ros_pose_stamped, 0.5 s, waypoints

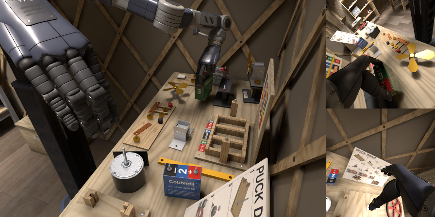R 440 -346 417, 1 0 -100, 95 -30 1, 96, tips 15 -12 123, 21 106 124, 4 106 125, -13 107 122, -28 104 102. L 476 340 128, -1 0 -100, 18 98 0, 96, tips 15 10 123, 24 -106 124, 6 -102 126, -10 -41 57, -21 -40 52. Base. Camera 641 -533 574, -32 75 -57, 93 36 -5
right_pose: {position: {x: 0.4400, y: -0.3462, z: 0.4166}, orientation: {x: 0.807, y: 0.591, z: 0.004, w: 0.000}}
right_gripper: {position: 0.0960}
right_thumb: {thumb_x: 0.0149, thumb_y: -0.0120, thumb_z: 0.1231}
right_index: {index_x: 0.0211, index_y: 0.1056, index_z: 0.1242}
right_middle: {middle_x: 0.0039, middle_y: 0.1063, middle_z: 0.1253}
right_ring: {ring_x: -0.0126, ring_y: 0.1067, ring_z: 0.1216}
right_little: {little_x: -0.0281, little_y: 0.1044, little_z: 0.1022}
left_pose: {position: {x: 0.4762, y: 0.3396, z: 0.1280}, orientation: {x: -0.091, y: -0.996, z: 0.001, w: 0.005}}
left_gripper: {position: 0.0960}
left_thumb: {thumb_x: 0.0151, thumb_y: 0.0102, thumb_z: 0.1230}
left_index: {index_x: 0.0241, index_y: -0.1058, index_z: 0.1241}
left_middle: {middle_x: 0.0063, middle_y: -0.1022, middle_z: 0.1258}
left_ring: {ring_x: -0.0096, ring_y: -0.0412, ring_z: 0.0572}
left_little: {little_x: -0.0212, little_y: -0.0401, little_z: 0.0521}
base: {forward: 0.0000, left: 0.0000, turn_left: 0.000}

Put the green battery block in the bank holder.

right_pose: {position: {x: 0.4392, y: -0.3486, z: 0.4157}, orientation: {x: 0.807, y: 0.590, z: 0.005, w: -0.001}}
left_pose: {position: {x: 0.5166, y: 0.2531, z: 0.1450}, orientation: {x: 0.147, y: -0.989, z: 0.000, w: 0.006}}
left_gripper: {position: 0.0845}
left_thumb: {thumb_x: 0.0179, thumb_y: -0.0474, thumb_z: 0.1191}
left_index: {index_x: 0.0225, index_y: -0.0784, index_z: 0.1286}
left_middle: {middle_x: 0.0061, middle_y: -0.0768, middle_z: 0.1243}
left_ring: {ring_x: -0.0104, ring_y: -0.0419, ring_z: 0.0567}
left_little: {little_x: -0.0211, little_y: -0.0408, little_z: 0.0516}
base: {forward: -0.0001, left: 0.0000, turn_left: 0.000}
